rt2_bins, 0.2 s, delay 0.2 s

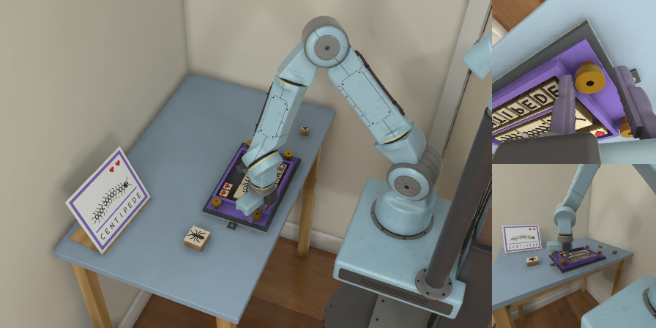R 414 137 50, 0 0 -100, 35 94 0, 36. Base. Camera 34 1140 1331, 27 -64 -72, -92 -39 0

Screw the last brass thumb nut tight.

0 128 128 128 128 128 128 255 128 128 128
